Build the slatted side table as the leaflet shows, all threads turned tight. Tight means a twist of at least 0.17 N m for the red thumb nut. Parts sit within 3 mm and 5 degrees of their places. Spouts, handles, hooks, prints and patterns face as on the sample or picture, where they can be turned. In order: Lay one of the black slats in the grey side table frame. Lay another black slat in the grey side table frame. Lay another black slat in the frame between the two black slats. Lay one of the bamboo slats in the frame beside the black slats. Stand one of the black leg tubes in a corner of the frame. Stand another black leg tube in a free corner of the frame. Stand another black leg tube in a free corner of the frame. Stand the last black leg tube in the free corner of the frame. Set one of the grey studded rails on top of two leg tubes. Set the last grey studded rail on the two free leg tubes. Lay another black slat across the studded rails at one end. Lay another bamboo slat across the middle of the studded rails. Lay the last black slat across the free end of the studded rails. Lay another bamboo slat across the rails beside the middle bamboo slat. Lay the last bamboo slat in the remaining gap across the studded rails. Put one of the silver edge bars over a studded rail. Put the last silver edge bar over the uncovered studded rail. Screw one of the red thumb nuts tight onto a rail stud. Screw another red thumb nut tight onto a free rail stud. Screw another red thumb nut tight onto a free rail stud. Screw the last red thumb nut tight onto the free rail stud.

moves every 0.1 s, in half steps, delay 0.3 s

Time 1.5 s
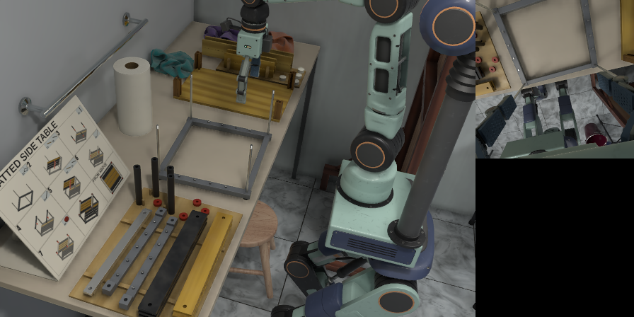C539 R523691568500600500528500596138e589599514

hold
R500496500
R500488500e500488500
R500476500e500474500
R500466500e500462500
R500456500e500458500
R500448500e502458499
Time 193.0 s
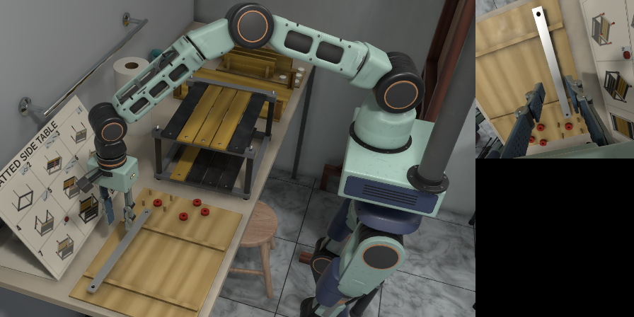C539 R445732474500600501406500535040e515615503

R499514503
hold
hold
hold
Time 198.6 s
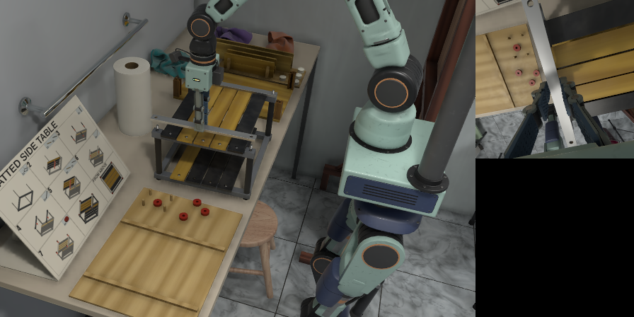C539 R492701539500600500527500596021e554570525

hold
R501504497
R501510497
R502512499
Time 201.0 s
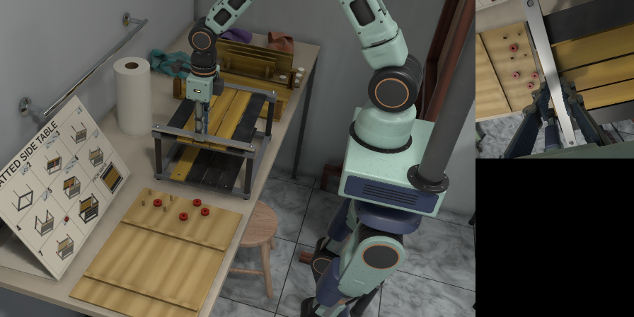C539 R492708539499600500527500596021e550573526

R501502502
R499502503
R496502502
R496502502
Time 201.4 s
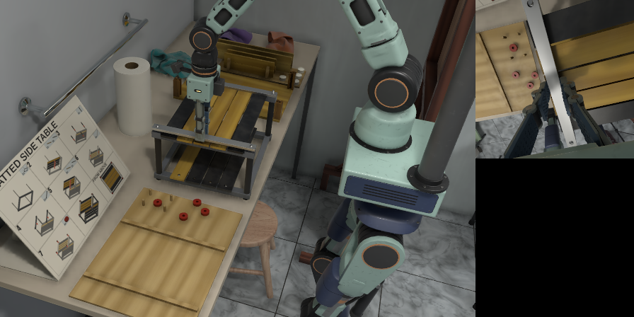C539 R492708539499600500527501596021e550573526

R496500500
R497500499
R499504498
R499504498
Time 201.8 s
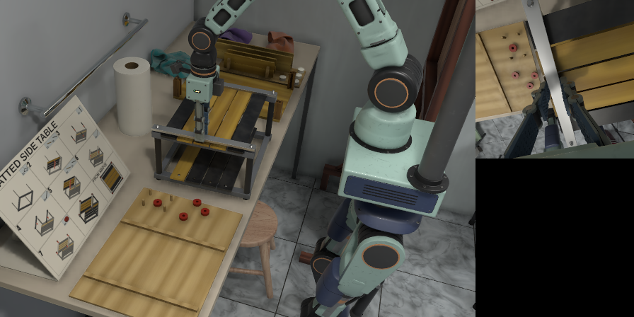C539 R492709539500600500527501596021e550573527

R500504500
hold
R500502500
hold
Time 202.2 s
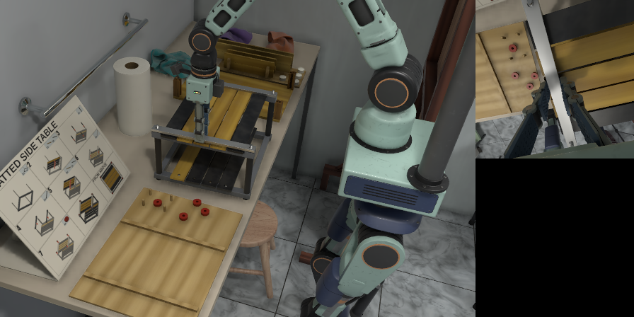C539 R492709539499600500527500596021e549573527

hold
R499500498500500500511
hold
hold
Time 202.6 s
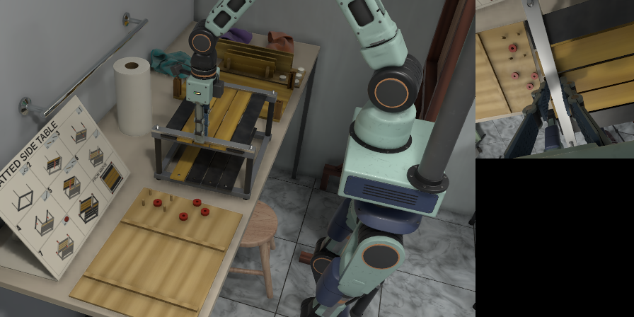C539 R492710539499600500527500596021e549574527

hold
hold
hold
R501490502500500500509
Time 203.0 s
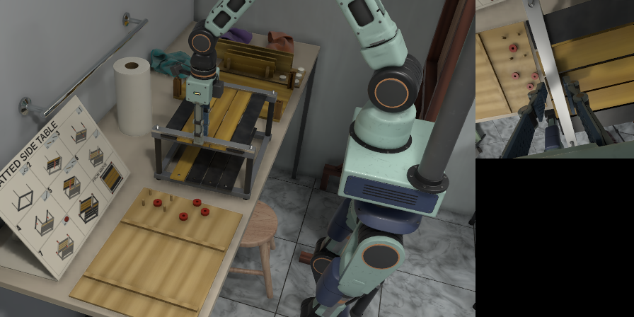C539 R492710538499600500527500596032e549574527

R500478500
R499464494500498500500
R498460488500492500500
R494476476500486500500
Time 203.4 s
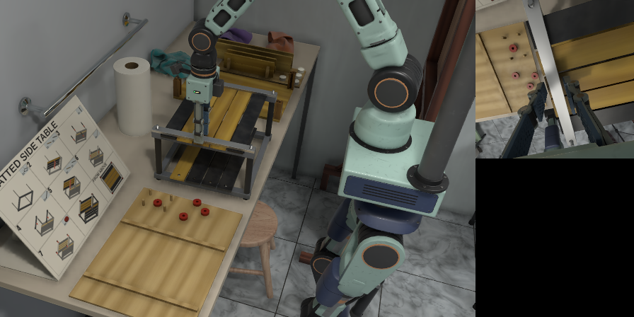C539 R492708539499600500527500596036e550573527

R490498464500478500500
R485514451502472499500
R483522443502466499500
R481524440500464500500e476518497
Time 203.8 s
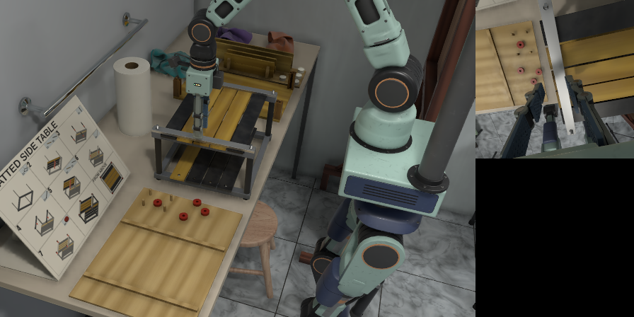C539 R491702536499600500521501598041e553570524

R482524441500464500500
R482528441500464500500
R482536437500464500500
R484558445500468500500
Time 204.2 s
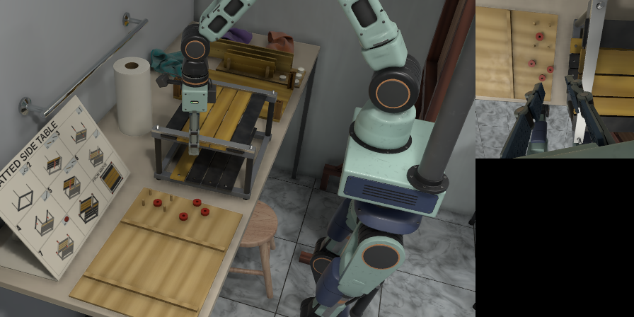C539 R487706524500600500496500600041e549573522

R485578451498470501500
R488592465498478501500
R494596476498486501500
R498588488
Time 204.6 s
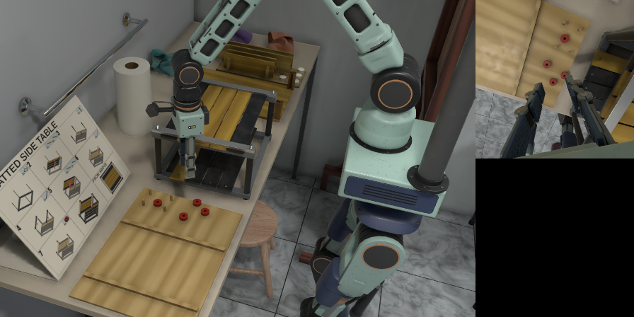C539 R483717509500600501468499595041e541579519

R498572496501498502500
R500548500
R500528500
hold
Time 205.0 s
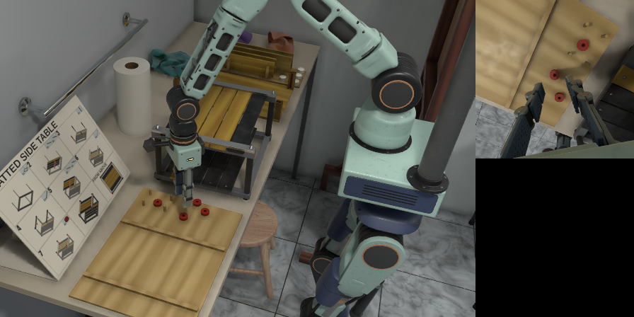C539 R482738505500600500459500591041e529592517

R500502500
hold
hold
R500508500
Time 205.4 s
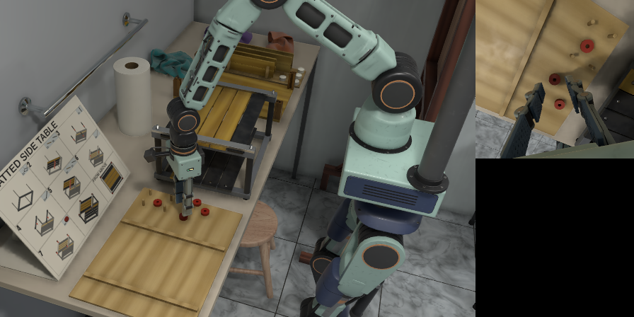C539 R482743505500600500458499591041e525597516

R500520500
R500530500
R500536500
R500530500
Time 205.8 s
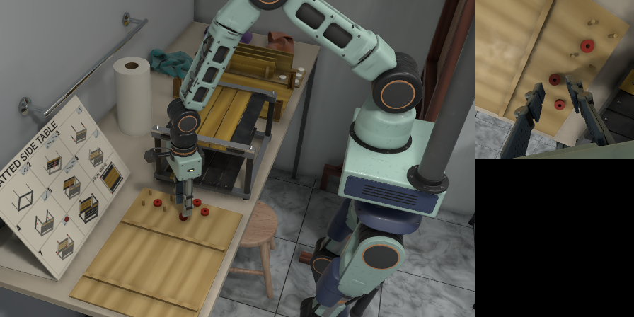C539 R482744505500600501459499591041e525597516

R500520500
R500510500
hold
hold
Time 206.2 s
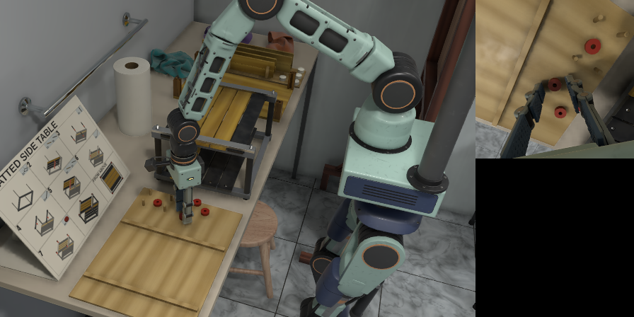C539 R482751505500600501459499591041e522602515

hold
R500500500500500500478
hold
hold
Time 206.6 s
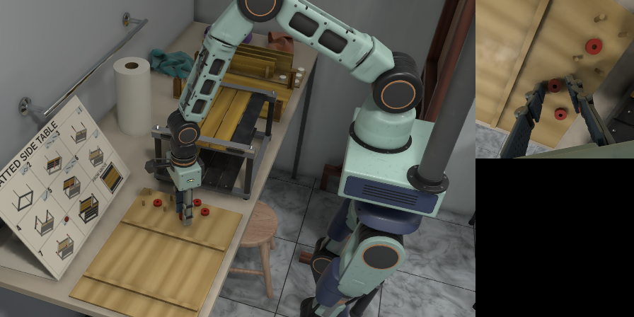C539 R482752505500600501459499591041e521603515

hold
hold
hold
R498500501500500500494
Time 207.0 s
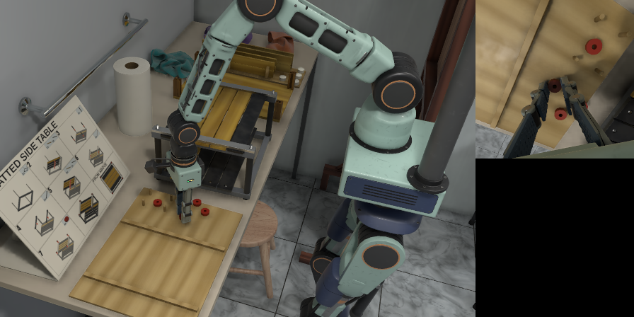C539 R482752505500600501459499591024e521603515

hold
R500500500
hold
hold
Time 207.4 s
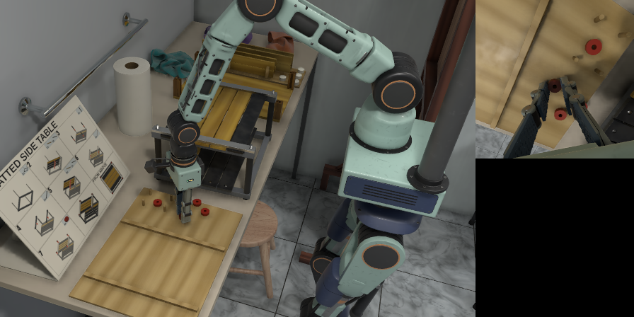C539 R482752505500600501459499591023e521603515

hold
hold
hold
R500490500
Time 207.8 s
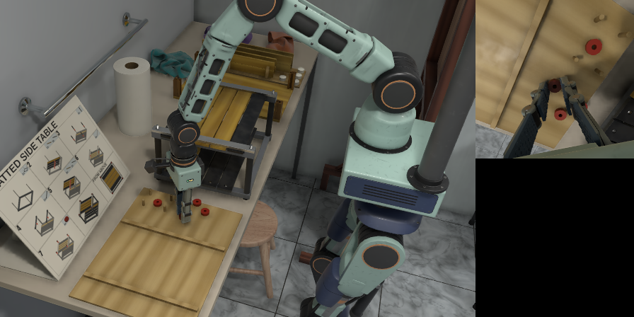C539 R482752505500600501459499591023e521603515

R500476500
R500456500
R500436500
R501416502
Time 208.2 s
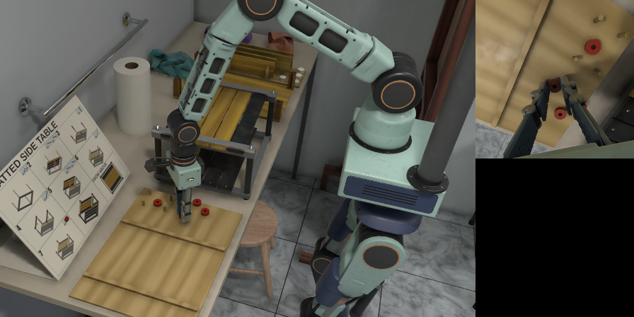C539 R482750505500600501459499591023e521603515

R501404506499498498500
R500398513499494498500
R501402527499490498500
R499408544500482500500
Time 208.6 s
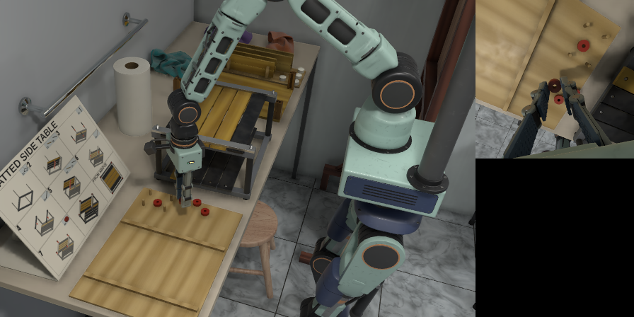C539 R482735505499600501458499591023e528593516

R499420562500476500500
R499440578499470498500
R499458587501466497500
R497470592502464499500
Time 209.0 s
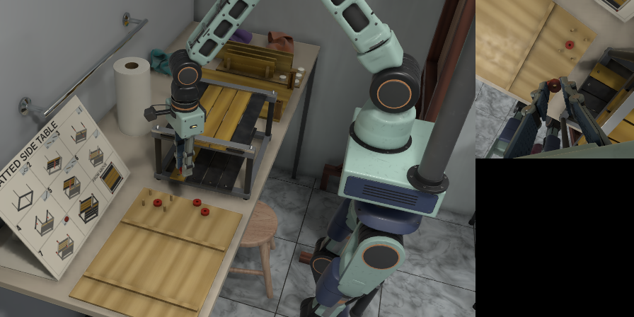C539 R482713512499600500449499586023e540580521

R497476592500464500500
R497478592500464500500
R499478591500464500500
R499478591500462500500
